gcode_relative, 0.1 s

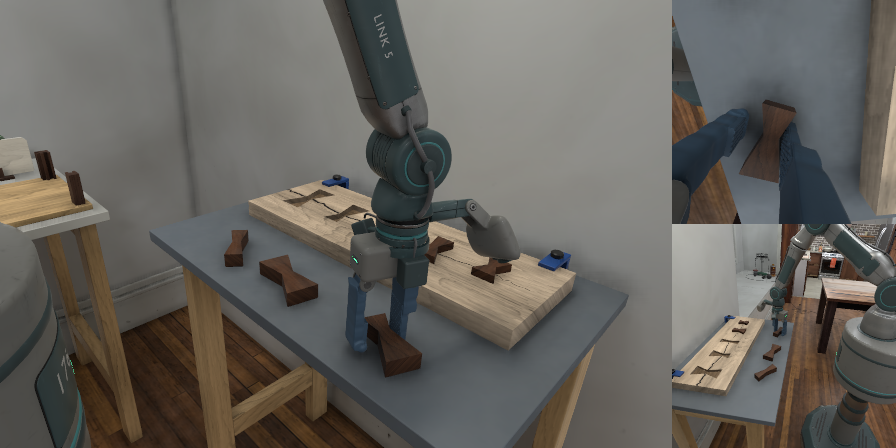R 553 -57 17, 1 0 -100, 99 -14 1, 44. Base. Camera 248 -459 405, 43 80 -41, 89 -46 2

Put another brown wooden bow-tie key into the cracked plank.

G91 G1 X0.0 Y-0.1 Z-0.8 A0.1 B0.5 C0.0 S4.3
